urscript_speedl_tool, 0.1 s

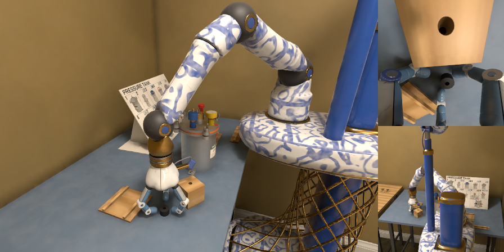R -67 447 477, 2 100 -1, 2 -1 -100, 46, tips 0 -31 132, 27 16 133, -27 16 133. Base. Camera 453, 0 38 93, 100 0 0

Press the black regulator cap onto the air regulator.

speedl(in_tool([0.000, 0.000, 0.000, 0.00, 0.00, 0.00]), a=5)
rq_move(172)
set_thumb([0.000, 0.000, 0.000])
set_index([0.000, 0.000, 0.000])
set_middle([0.000, 0.000, 0.000])
set_base([0.000, 0.000, 0.00])
